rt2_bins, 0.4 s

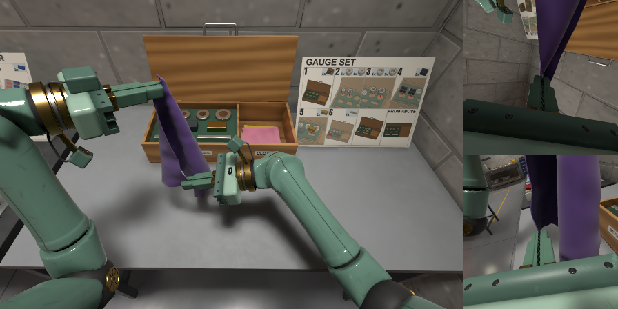R 400 99 176, 4 96 -27, 100 -5 -2, 2. L 442 128 392, 56 -81 -17, 83 56 1, 2. Base. Head 0 50. Camera 126 0 602, 64 0 -77, 0 -100 0

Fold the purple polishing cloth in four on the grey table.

0 128 128 128 128 128 128 255 128 128 128 128 128 128 255 128 128 128 128 128
